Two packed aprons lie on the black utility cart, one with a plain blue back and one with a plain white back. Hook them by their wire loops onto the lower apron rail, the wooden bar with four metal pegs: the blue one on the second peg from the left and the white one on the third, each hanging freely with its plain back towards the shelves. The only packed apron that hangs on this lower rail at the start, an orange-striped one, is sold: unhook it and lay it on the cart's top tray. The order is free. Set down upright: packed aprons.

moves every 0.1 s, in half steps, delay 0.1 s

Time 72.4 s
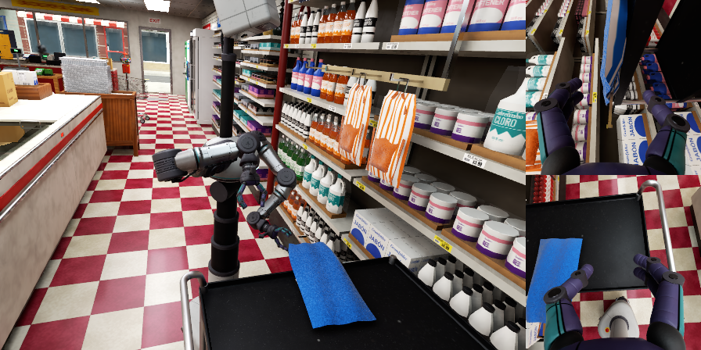C522 R503595435519576439405500470039t500474596i508525597m492525597e442576448 L538663492574508433498599510060t500536596i508465597m492465597e537622548

hold
hold
L515500489t500497500i500502500m500501500
L529502476t500498500m500502500
L534504468
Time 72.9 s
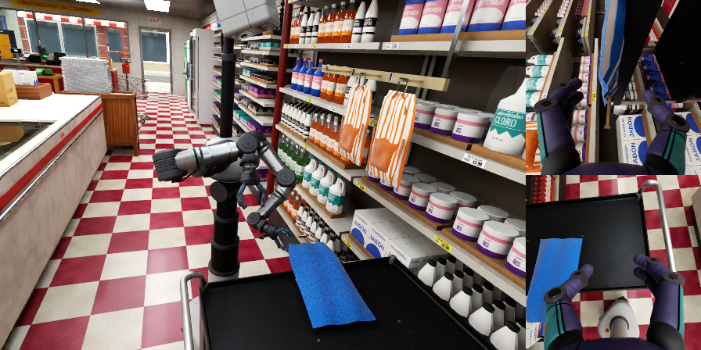C522 R503595435519576439405500470039t500474596i508525597m492525597e442576448 L540663490574508433498599510058t500534596i508465596m492465597e537621548

L535504467
L536504468
L535504470
L528504474
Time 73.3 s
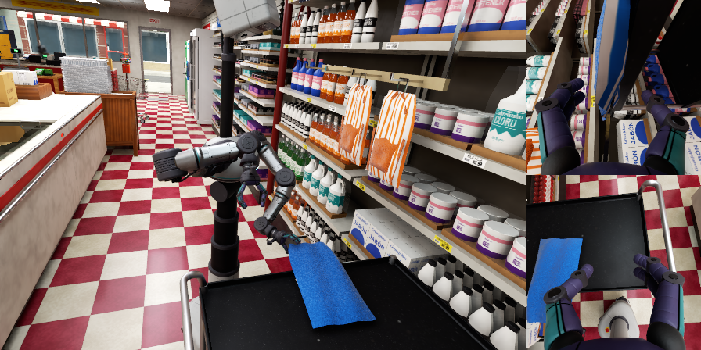C522 R503595435519576439405500470039t500474596i508525597m492525597e442576448 L548664483574508433498599510056t500534595i508467596m492467597e535621546

L520502480
L512500489
hold
hold
